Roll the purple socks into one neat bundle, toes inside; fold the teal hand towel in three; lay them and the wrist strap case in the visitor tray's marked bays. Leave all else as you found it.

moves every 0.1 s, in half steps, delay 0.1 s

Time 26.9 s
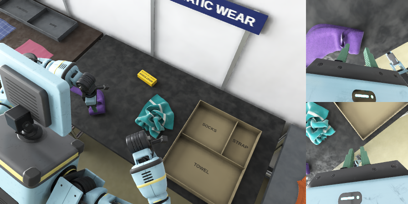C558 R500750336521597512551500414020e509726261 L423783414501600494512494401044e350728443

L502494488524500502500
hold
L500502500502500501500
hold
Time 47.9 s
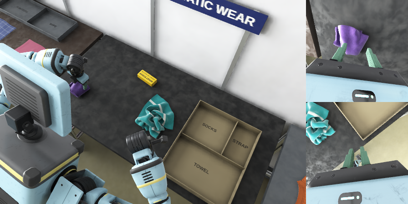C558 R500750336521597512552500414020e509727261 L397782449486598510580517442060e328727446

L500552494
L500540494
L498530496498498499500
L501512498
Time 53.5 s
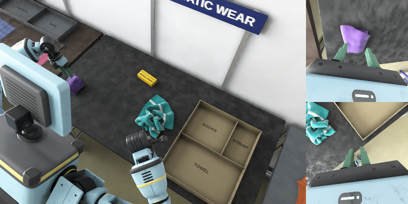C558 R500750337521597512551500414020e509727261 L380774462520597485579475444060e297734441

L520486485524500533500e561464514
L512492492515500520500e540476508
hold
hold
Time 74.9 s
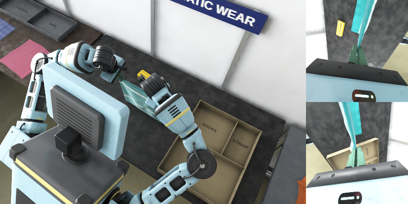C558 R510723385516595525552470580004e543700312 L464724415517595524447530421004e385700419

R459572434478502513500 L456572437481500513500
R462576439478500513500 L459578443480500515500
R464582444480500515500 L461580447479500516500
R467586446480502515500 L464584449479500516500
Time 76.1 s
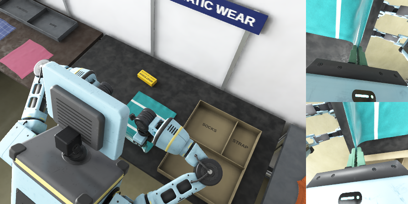C558 R490767355493599490555513583004e552722310 L444767385493599489445487417004e379720426

L498502499
hold
hold
R506508505492502504500 L505508509493500505500
R511514515485502508500 L510516522487502510500
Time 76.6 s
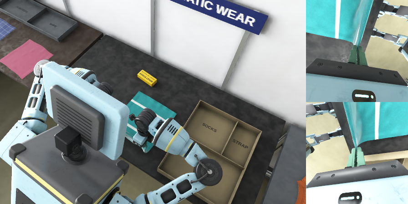C558 R490767355492599489554513583004e552722310 L444767385493599489445487417004e379720426

R519524527478504513500 L519524537479504516500
R524528536473504517500 L525528545475504521500
R526532537472504518500 L527534546472504521500
R526536537472504518500 L525536545473504519500
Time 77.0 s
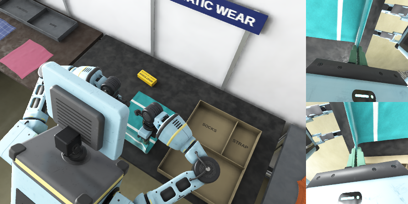C558 R493771360483596476554529579004e551727313 L448771392484596476446471421004e383725426

R526538535477502515500 L523538541477502518500
R526540532481500510500 L522540536483502514500e540514492
R524542531485500508500e481522529 L520542532487502513500e540504492
R524544528484500510500e481510529 L520542532488500511500e539512488
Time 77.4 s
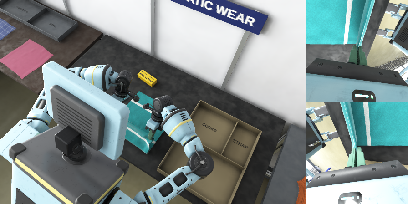C558 R499778368472588461550548572004e547734320 L453778400472587460449451429004e391731425

R524544528484502510500e477506530 L520544532487500510500e544520488
R524542528485502508500e475516533 L520544532487502510500e547514484
R519534524488500505500e477520530 L516536524489502509500e544512482
R514526514492500504514e482516521 L511526517494500508514
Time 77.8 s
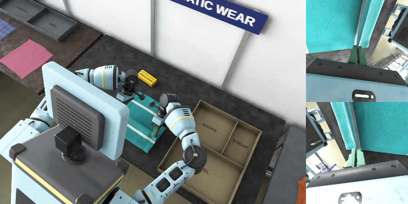C558 R503786374467582453547557567004e543736326 L457786406467582453453443433004e400733422

R508516506496500502500 L504514508496500505500
L500506503
hold
R500498500 L502500501
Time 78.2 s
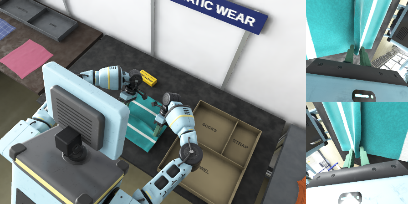C558 R505790377464579449545562564018e540739329 L459790410464578449455437436018e405735421

R505490507e495486506 L505492507e507486498
R511480517500500500504e488472514 L511480515500500500504e519474493
R520468529e481470523 L521468528501500498500e528474485
R529462540503500497507e474468528 L529462540504500495506e538474480
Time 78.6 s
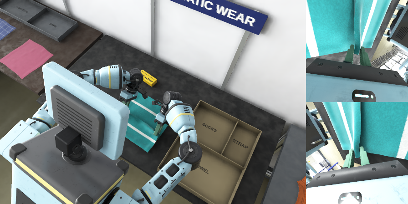C558 R506788378465579449546562564018e539736331 L460789411464578449455437436019e407732420

R537470549517500486500e482462519 L536468551519500487500e526464485
R542480559533500476506e495460503 L543480557533500476507
R545486561540500471500e502466494 L547486563540500471500
R548490564541500469506e504466493 L547488565543500471506
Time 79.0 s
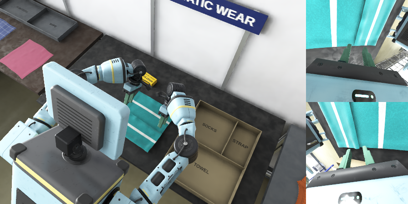C558 R514781390472587460551549571034e535728334 L468782422472587460450451429035e412725417

R548492567543500471500 L548490567543500471500
R545490564542500472503 L545490564540500471503
R536490551532500477500 L537490552531500476500
R524492536523500482500 L527492536523500482500
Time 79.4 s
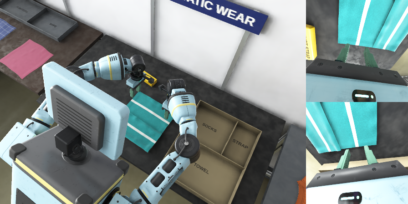C558 R524779403492599489557514581043e536722332 L478779436491599489443486419044e410719417

R513496519512500492500 L513498519512500492500
hold
L500500500501500498500
hold
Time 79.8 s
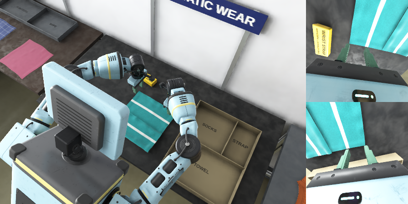C558 R527778408500600499558501582043e537721332 L481778441499600499442498418044e409718417

R500500500
R502506501 L502504501
R504532508501500498500 L507530504
R507558514 L513556506500498500500
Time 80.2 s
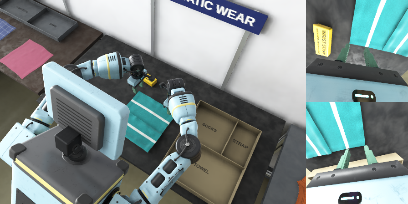C558 R527778408499600499558501581043e537721332 L481778441500600499442499418044e408718417

R508564515500498500500 L514564509
R507556514 L512556507
R504544511 L507544504
R502534507 L505532504501498498500
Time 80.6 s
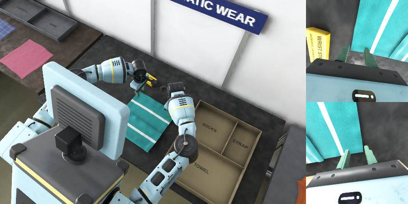C558 R529790411500600499557501582043e535729334 L484790442499600499443499418044e412725417

R503520503501500498500 L503520503
R500510500 L502510501
R500510500 L501506498
R500508500 L500508500
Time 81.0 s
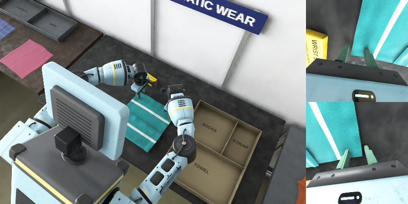C558 R529795412500600500557500582044e534731335 L484795443500600500444500417044e413728416

hold
R500506500500500500490 L500506500500500500489
R500506497 L498506499
R497506495501500498485 L497506497500500500490
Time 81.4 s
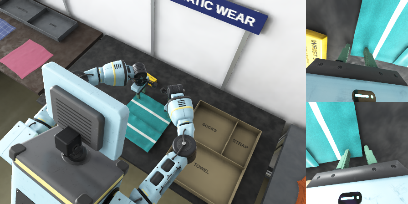C558 R529795412500600500557500582037e534731335 L484795443500600500443500418035e413728416

R495506493 L495506493500500500490
R495506493500500500490 L495506493500500500490
R495506491 L494506492500500500490
R496506492500500500494 L494506495500500500493
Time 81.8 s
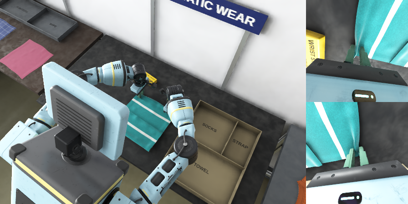C558 R528795411501600500557500582013e535731334 L484795441500600500443500418015e412728417

R494506492500500500494 L494506492502500501493
R494506492 L494506492
hold
hold
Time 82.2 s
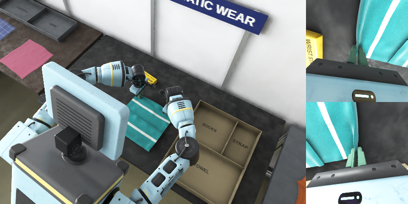C558 R527795409501600500557499582007e537731333 L483795440500600501443500418006e410727418

R500506497
hold
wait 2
R497490495501500498500 L495490496500500500500
R495470491504498498500 L492470491503500497500
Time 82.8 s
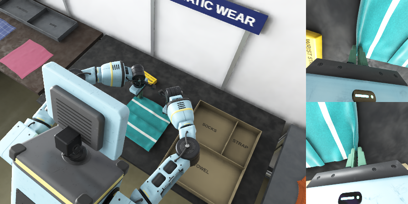C558 R527795409501600500557499582007e537731333 L482795440500600500443500418006e410727418

R490446484507498495500 L487444484507500495490
R484430476509500492500 L484428476511500493500
R471428460513500490500e531450453 L472424461513500490500
R462434445519500487500e533448442 L461430447517500486500
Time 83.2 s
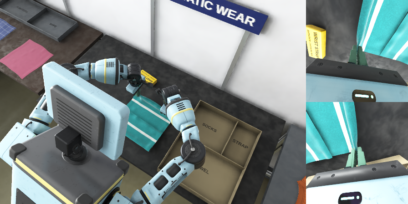C558 R524785406504600505556493582006e541725328 L480785436503600505443506418004e403719420

R453442435523500485500e533454436 L453440435521500484500
R447454427523500485500e526462441 L448454425524500484500
R448476425521500484500e521468447 L449476426524500484500
R450502429521500484500 L451504430523500485500
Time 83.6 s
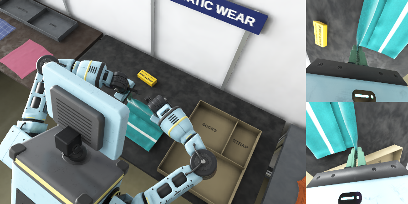C558 R514771390516596523554472579006e548715314 L469771420516596523446528421004e387706421

R452524436523500485500 L453526435520500485500
R455538439520500485500 L458538438519500487500
R461542447515500489500 L464542446515500489500e506502500
R466542456511500493500 L470542454512500492500e516506500
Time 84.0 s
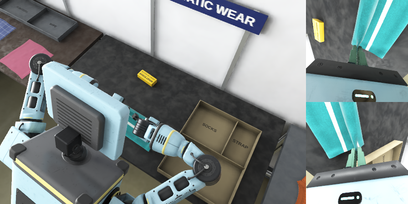C558 R504777376526589538550454573006e551714309 L459777406526589537449545427004e381703421

R472544461507500495500 L474544463508500494500e519514503
R474544465507500495500 L474546465507500495500
R481538473505500497500 L479538472507500495500
R485528480504500498512 L487530478505500497514
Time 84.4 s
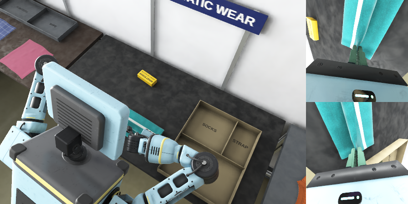C558 R498786368530585543548448570006e550718312 L453786398530586542451552430004e385706421

R492514488 L495516488
L498506496
R500502500
R500500500 L497500500
R495490493495500503500 L494488492495500503500
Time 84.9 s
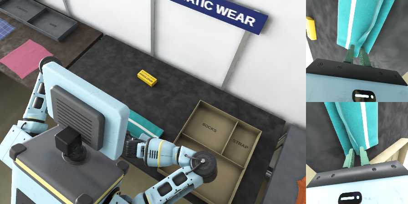C558 R497789365530584544548446570018e550721314 L452789396531584544452554431018e388709422

R490474487489500507510e501472490 L487474487489498507504
R495462491484504513500 L475460487481492510500
R506458505480508517519 L462452492474484512500
R526468532482512519500 L453456516470468511500e425476500
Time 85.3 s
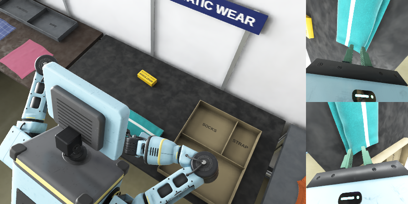C558 R495785364527588540550452572027e550717312 L450786394527588540451548427022e383706421

R542484556486516517512 L445468540470452508500e416492500
R553494568488520514500 L441474555469442506500e411508501
R555496572490520512512 L440474556469440506500e412524502
R553494571491520514500 L441474555469442506500
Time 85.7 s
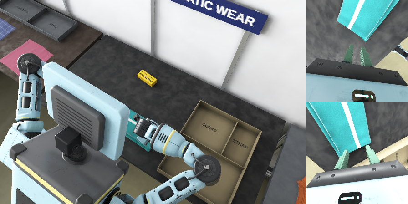C558 R503779374518595524564470570051e551716310 L438776400511597523477524406022e365704421

R553494571491520514511 L441478552471444507514
R553494571491520514500 L442480551475442505500
R553496571491518514512 L440484549482438503538e434536492
R554494569491520514500 L439488551490436502500e437534489
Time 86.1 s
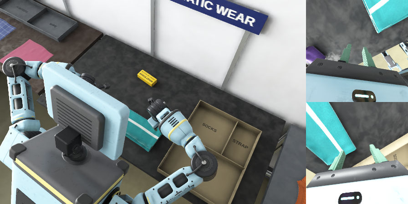C558 R513778388512598516575480563075e549719315 L427772410502600506514505401034e349709420

R553494571491520514511 L439490548496436502540e442520482
R550494568491518514500 L443492546500440500531
R548494564493518512500 L446494543500442500531
R537496549494514508500 L452496535500450500500e460528485
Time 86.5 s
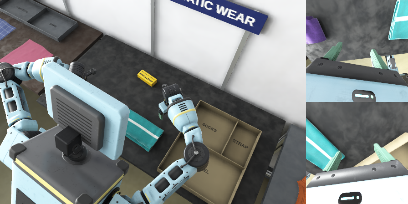C558 R524777403503600508585494552098e542722325 L414769420501600499558499419086e335715416

R521498528497508503500 L461498528502460501500
R508500509 L475500518502474501500
R503498503500502500503 L491498508
R502500501500500500500
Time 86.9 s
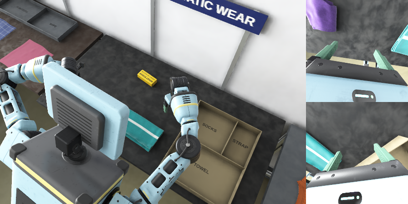C558 R530776412498600504589500545098e537723332 L404768427501600500583499444110e328719413

hold
hold
L500500500500500500500
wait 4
B503500505
